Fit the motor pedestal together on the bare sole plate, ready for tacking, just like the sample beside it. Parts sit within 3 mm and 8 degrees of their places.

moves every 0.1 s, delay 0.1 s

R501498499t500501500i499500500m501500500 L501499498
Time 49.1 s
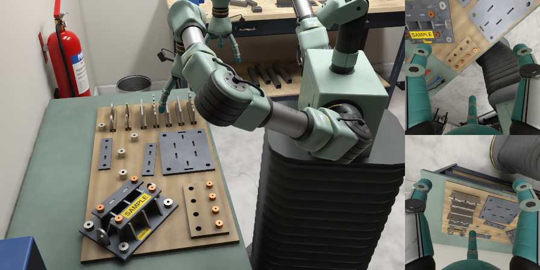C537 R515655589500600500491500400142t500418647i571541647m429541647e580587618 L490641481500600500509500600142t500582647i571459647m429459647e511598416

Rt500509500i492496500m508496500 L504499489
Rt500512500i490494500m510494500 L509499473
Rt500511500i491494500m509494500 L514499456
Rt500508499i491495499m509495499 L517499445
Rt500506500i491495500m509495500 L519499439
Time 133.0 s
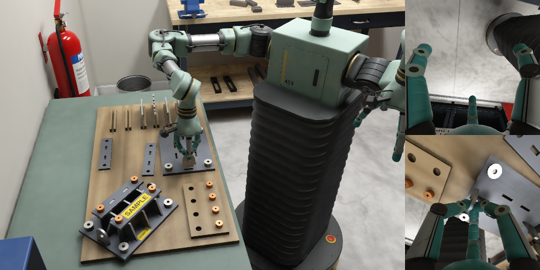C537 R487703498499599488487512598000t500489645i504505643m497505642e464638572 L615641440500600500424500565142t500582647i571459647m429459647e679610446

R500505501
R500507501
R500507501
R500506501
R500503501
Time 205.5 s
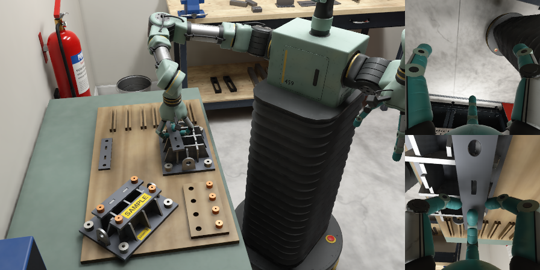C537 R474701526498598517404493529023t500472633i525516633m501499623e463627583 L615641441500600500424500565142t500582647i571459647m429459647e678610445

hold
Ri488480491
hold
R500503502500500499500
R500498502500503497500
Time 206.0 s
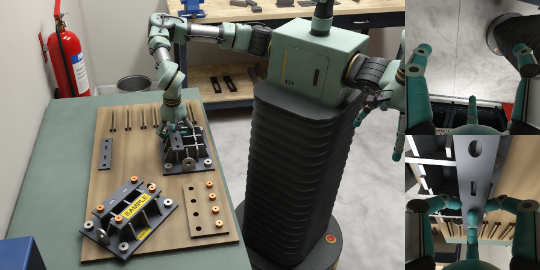C537 R474702526499598517404494529022t500472633i523516631m501499623e463627584 L615641441500600500424500565142t500582647i571459647m429459647e678610445

R500494502500505495500
R500494502500505496500
R501497502
R501500502t500517488i488481491
R501503501
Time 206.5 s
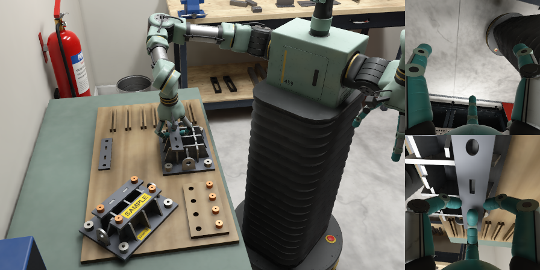C537 R474701526504598517406498534022t500471635i524514632m501499623e463628585 L614641441500600500424500565142t500582647i571459647m429459647e679610445

R501506501
R500507501
R500507501i489482493
hold
Ri491483495
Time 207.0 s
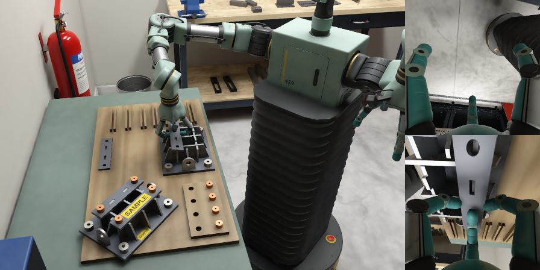C537 R474701526504599516406498534022t500471634i522514629m501499623e463628585 L615641441500600500424500565142t500582647i571459647m429459647e678610445

hold
hold
R499499503500499493500
R498494503500499488500t500517488i492482496
R498494503500499489500
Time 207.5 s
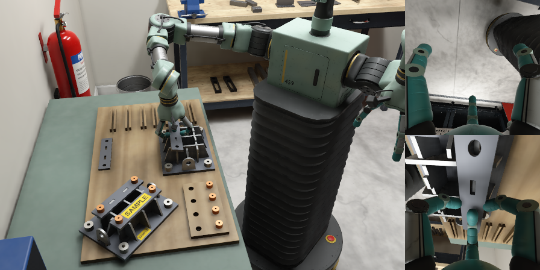C537 R474701526511598516406505533022t500471634i524515632m501499623e463629586 L615641440500600500424500565142t500582647i571459647m429459647e678610445

R499496502
R501500502i487482491
R502503501
R501505501
R501506501
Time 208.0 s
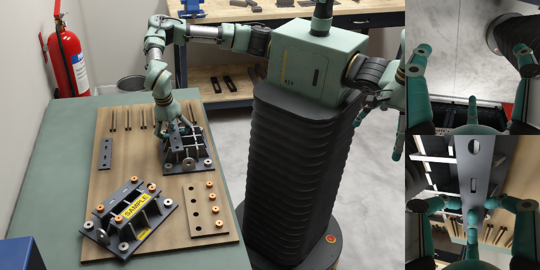C537 R474701526515597516406510532023t500472633i525516633m501499623e463630586 L615641441500600500424500565142t500582647i571459647m429459647e679610445

hold
R500505501
hold
hold
R501499502497502501500
R501494502494503502500
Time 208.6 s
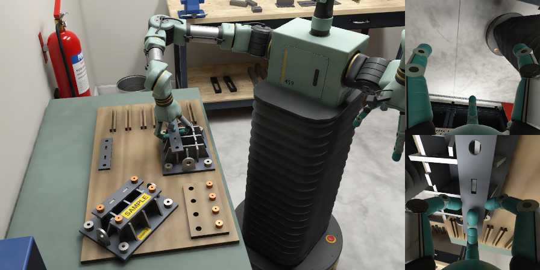C537 R474702526516598515406510532023t500472632i525516633m501499623e462630587 L615641441500600500424500565142t500582647i571459647m429459647e678610445

R501494502494503502500
R501496502
R501500502t500516490i487480490
R501503501
R501504500
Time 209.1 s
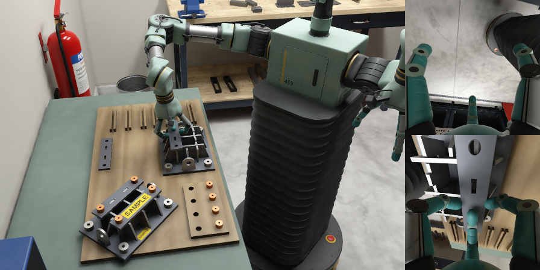C537 R474702527514599509407510534023t500472633i525516634m501499623e462631591 L614641441500600500424500565142t500582647i571459647m429459647e679610445

R500504500
R501502501
hold
hold
R501502502t500513492i489488494
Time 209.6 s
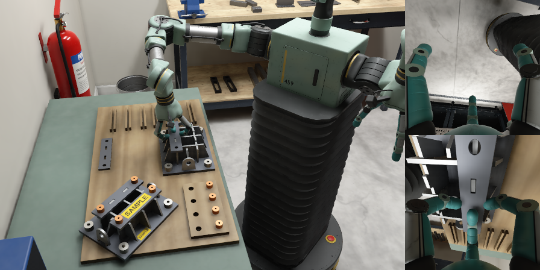C537 R474703526514599509407510534023t500471634i524515632m501499623e462632591 L615641441500600500424500565142t500582647i571459647m429459647e679610445

Rt500505498i497495499
Rt500500501i500500501m499500500
Rt500499502i502501501m498501500
Rt500497505i503502501m497502501
Rt500495507i504502503m496503501
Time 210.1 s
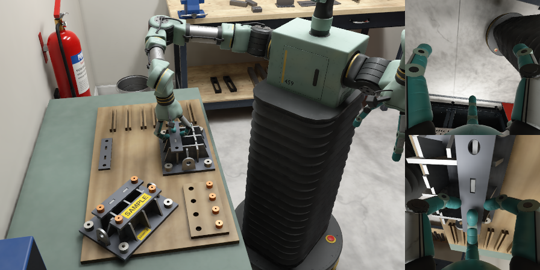C537 R474703526514599509406510534023t500471635i524515632m500500623e462632591 L615641441500600500424500565142t500582647i571459647m429459647e679610445

Rt500491510i509504509m482510506
Rt500489508i511504510m474515513
Rt500488506i512504509m476514512
Rt500489502i513505507
Rt500493500i514506506m491505504
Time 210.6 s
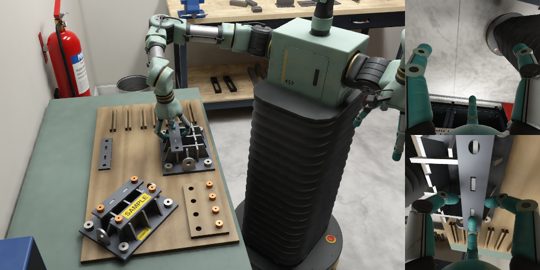C537 R474701527514599508407510534047t500462644i526517637m478513634e462631591 L615641441500600500424500565142t500582647i571459647m429459647e678610445

Rt500499498i516506506m491505504
R500507502t500503498i517506506m490506504
Rt500504497i519506506m490506505
R500506502t500505495i520507505m490506504
R500499502t500505494i521507505m491506504
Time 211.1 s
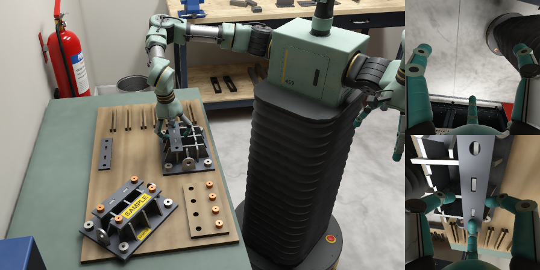C537 R474701526513599508407509534055t500460642i527517638m471516635e462631591 L615641441500600500424500565142t500582647i571459647m429459647e678610445

R498492502t500503496i520507505
R489486502i517507504
R478481501501500501500i493497497m500500501
R463484501501500503500i486495495m505497499
R451490501502500504500i486495495m506497498
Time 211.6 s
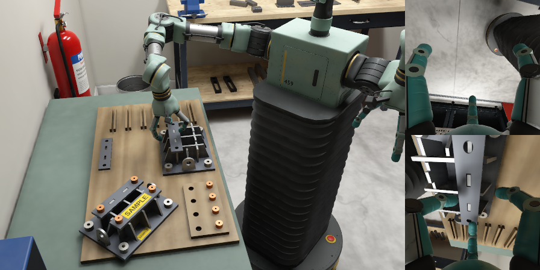C537 R469696526513599510407509534068t500464637i542522641m463521639e463627591 L614641440500600500424500565142t500582647i571459647m429459647e678610445

R443498501503501504500
R440503499503501505500t500499501m502499499
R439508499503501506500
R440511499503500506500
R441514500503500506500t500501500
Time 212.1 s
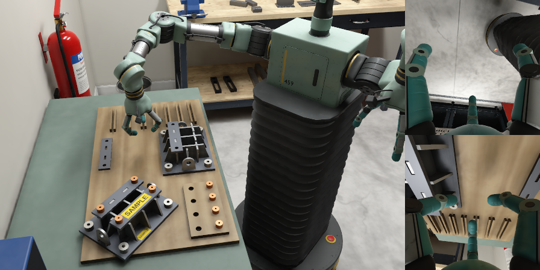C537 R442697526506599514407501536058t500463638i532518638m468519637e463627582 L614641441500600500424500565142t500582647i571459647m429459647e679610445

R443516500503500506500t500501499
R449519500502501506500
R454521499502501505500
R462522499501500504500
R472524500501500503500
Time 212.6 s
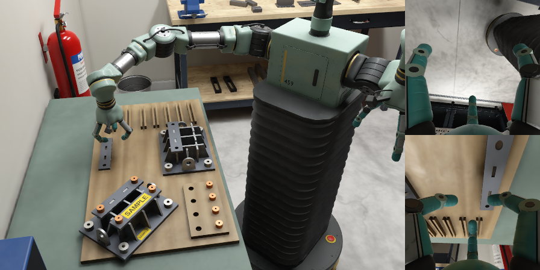C537 R417706525500598518407493537057t500464637i531518638m468519637e466637563 L614641441500600500424500565142t500582647i571459647m429459647e679610445

R483522501
R493513501
R499504501
hold
hold
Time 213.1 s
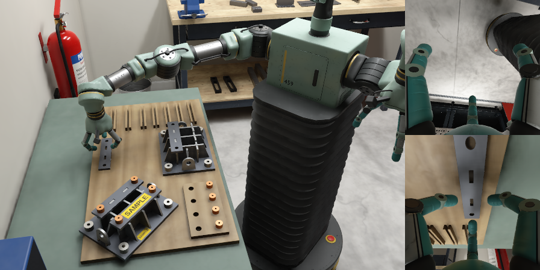C537 R410713525498598519407491537057t500464637i532518638m468519637e469645554 L614641440500600500424500565142t500582647i571459647m429459647e679610446

hold
hold
R503507502
R504515503501500501500
R504519503
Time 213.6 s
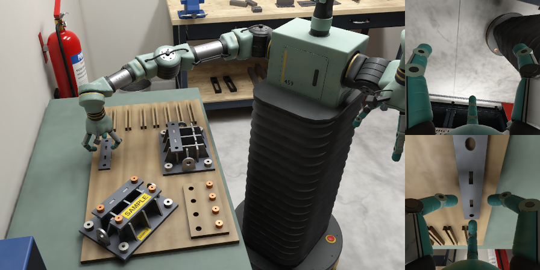C537 R410715525497598519407491537057t500464637i531518638m468519637e469646554 L615641441500600500424500565142t500582647i571459647m429459647e679610445

R503516503
R503511502
R503506502
R503506503
hold
